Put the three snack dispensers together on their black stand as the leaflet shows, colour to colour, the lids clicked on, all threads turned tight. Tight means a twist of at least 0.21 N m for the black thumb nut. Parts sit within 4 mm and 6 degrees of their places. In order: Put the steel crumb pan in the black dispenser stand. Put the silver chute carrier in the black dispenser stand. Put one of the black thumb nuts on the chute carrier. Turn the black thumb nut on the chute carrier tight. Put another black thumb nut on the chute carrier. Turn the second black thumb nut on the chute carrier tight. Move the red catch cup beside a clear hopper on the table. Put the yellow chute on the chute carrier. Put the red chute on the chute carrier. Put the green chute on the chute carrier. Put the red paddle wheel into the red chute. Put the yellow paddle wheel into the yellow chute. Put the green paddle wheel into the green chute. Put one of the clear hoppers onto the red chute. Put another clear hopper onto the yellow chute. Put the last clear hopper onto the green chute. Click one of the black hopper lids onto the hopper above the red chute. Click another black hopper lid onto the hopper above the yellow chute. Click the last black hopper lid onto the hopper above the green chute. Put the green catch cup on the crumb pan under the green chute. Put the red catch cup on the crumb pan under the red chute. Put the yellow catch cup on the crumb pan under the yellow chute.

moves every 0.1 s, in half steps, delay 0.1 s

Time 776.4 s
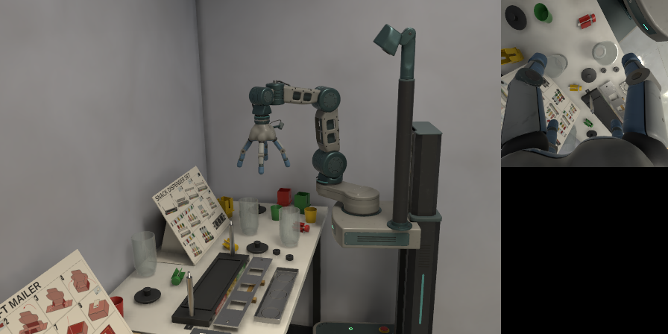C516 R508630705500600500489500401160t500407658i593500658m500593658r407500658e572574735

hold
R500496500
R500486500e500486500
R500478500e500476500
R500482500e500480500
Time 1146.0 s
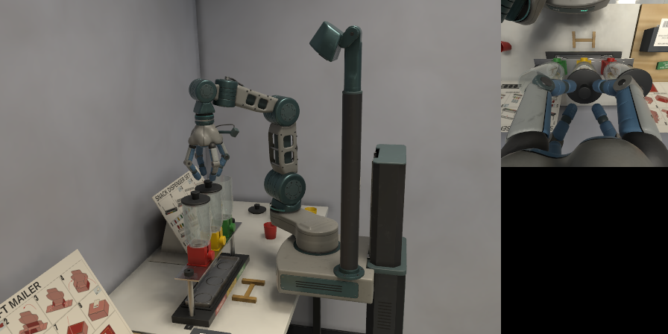C516 R463609620499600499413498451047t500467657i533500658m500533657r467500657e523570651

R492464554496514512500
R489482576495520517500
R489500595497524516500
R490516603498528513500
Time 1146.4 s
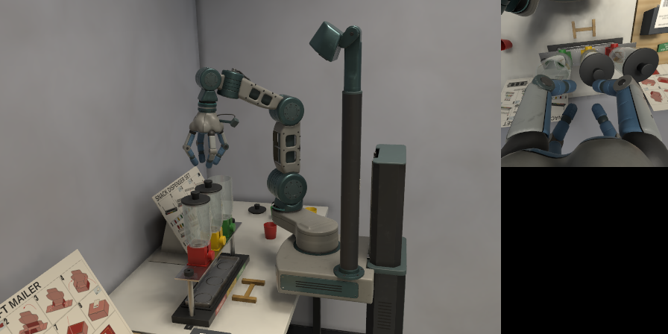C516 R460604632489599497408489462047t500467657i533500658m500533657r467500657e528570654

R493530606501530508500
R500538606501530504500
R505544604503528501500
R512548604503528501500
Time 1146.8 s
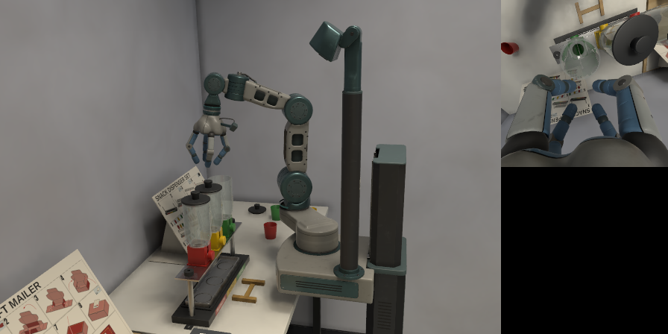C516 R460612657484599500402484485047t500467657i532500658m500533657r467500657e538570658

R519552601500530500500e523502487
R526554597500530500500e518504479
R530556591502528499500e519504483
R538558588502528499500e518502491
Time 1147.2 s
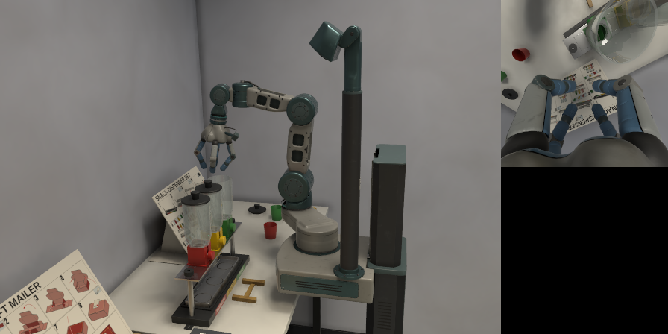C516 R463623676485599503401485503047t500467657i532500658m500533657r467500657e542570656

R544562586502528499500
R546564581502528499500
R550566575502526499500
R555568572502526499500
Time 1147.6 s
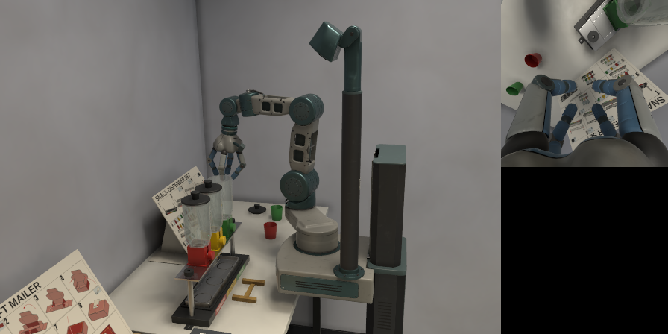C516 R473636694486599506404485523047t500467657i532500658m500533657r467500657e545570656

R560568568502524499500
R561570563502524499500
R563572558501524496500
R564574556497524492500
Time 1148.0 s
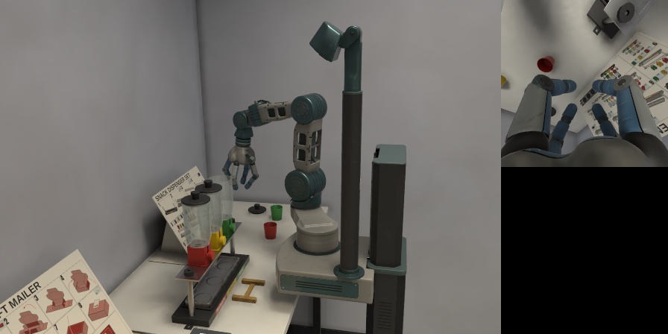C516 R487654710489599508411486542047t500467657i532500658m500533657r467500657e547570658

R563578552493522492500
R561580546490520491500
R554576538490516491500
R540570528492512490500
